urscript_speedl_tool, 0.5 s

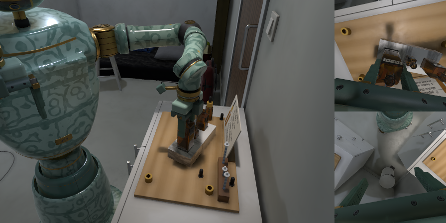R -314 286 378, 0 100 0, 76 0 66, 110. L 61 472 595, -1 100 0, 55 0 84, 44. Base. Camera 600, 0 56 83, 100 0 0

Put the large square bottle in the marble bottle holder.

speedl(in_tool([0.000, 0.000, 0.000, 0.00, 0.00, 0.00]), a=5) # right
rq_move(0) # right
speedl(in_tool([-0.001, 0.000, 0.024, 0.00, 0.00, 0.00]), a=5) # left
rq_move(177) # left
set_base([0.000, 0.000, 0.000])
